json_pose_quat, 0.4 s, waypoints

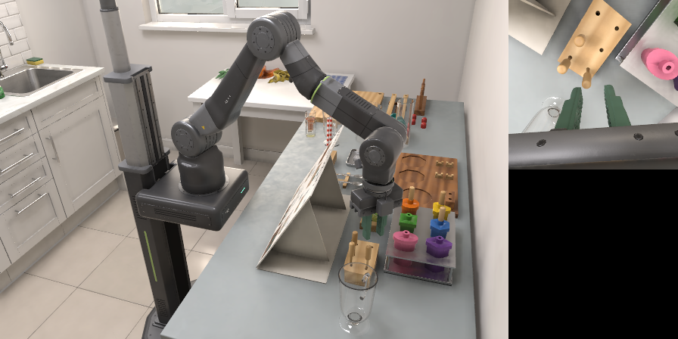R 627 -197 1006, 0 0 -100, 76 64 0, 27. Base. Camera 705 -1079 1685, -34 80 -50, 93 36 -6
{"arm": {"position": [0.627, -0.197, 1.006], "rotation": [0.000, 0.421, 0.907, 0.002], "gripper": 0.027}, "base": [0.000, 0.000, 0.000]}

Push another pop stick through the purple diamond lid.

{"arm": {"position": [0.620, -0.205, 0.995], "rotation": [-0.001, 0.422, 0.907, 0.000]}}
